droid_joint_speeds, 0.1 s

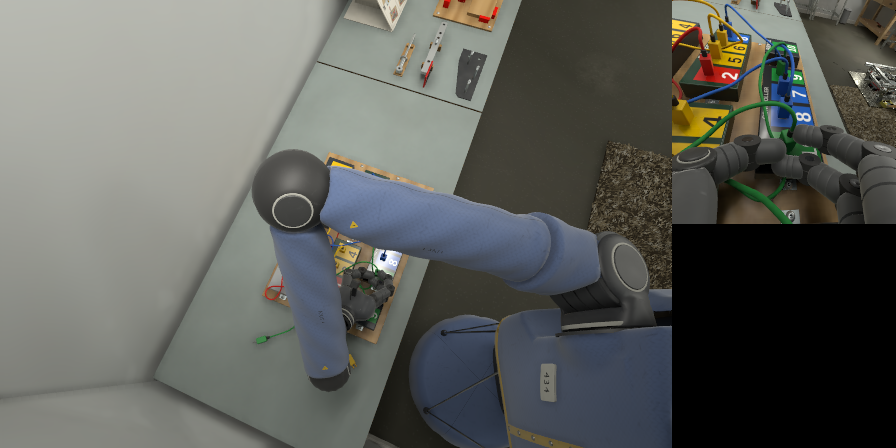R joints 115 13 -145 125 -79 31 23, 448 -324 907, -47 -66 -59, -86 49 14, 0, tips 0 -10 157, 15 18 164, -15 -1 156. Torso joints 667. Base. Camera 507 -107 2005, 4 -32 -95, -100 3 -5

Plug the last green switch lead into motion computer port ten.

[0.03, 0.00, 0.01, 0.02, -0.01, 0.02, 0.00, 1.00, 0.000, 0.000, 0.000, 0.000, 0.000, 0.000, 0.000, 0.000, 0.000, 0.001, 0.000, 0.000, 0.00]
